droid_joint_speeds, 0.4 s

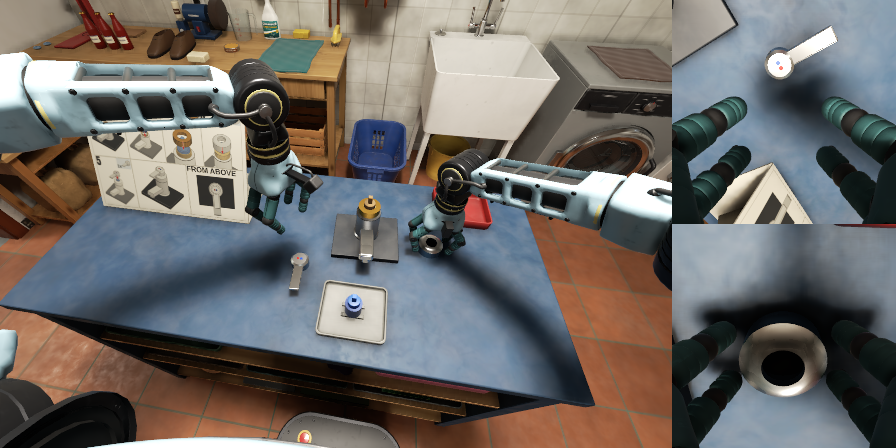R joints 90 27 -114 74 -83 68 -47, 547 -154 883, 0 0 -100, 4 -100 0, 58, tips 19 -37 131, 19 37 131, -19 37 131, -19 -37 131. L joints 114 44 -112 107 -75 81 -147, 453 162 1043, 0 0 -100, -90 44 0, 45, tips 19 31 131, 19 -31 130, -19 -31 131, -19 31 131. Torso joints 739. Base. Head 9 51. Camera 129 13 1433, 62 10 -78, 16 -99 0

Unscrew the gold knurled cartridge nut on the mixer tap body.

[0.38, 0.16, 0.08, 0.22, 0.18, 0.31, -0.01, 0.54, 0.000, 0.014, 0.001, 0.000, -0.017, 0.000, 0.000, -0.015, 0.000, 0.000, 0.016, 0.000, -0.16, -0.78, 0.10, -0.85, 0.15, 0.02, -0.07, 0.59, 0.000, 0.000, 0.000, 0.000, 0.000, 0.000, 0.000, 0.000, 0.000, 0.000, 0.000, 0.000, -0.002, 0.000, 0.000, 0.000, 0.00, 0.00]
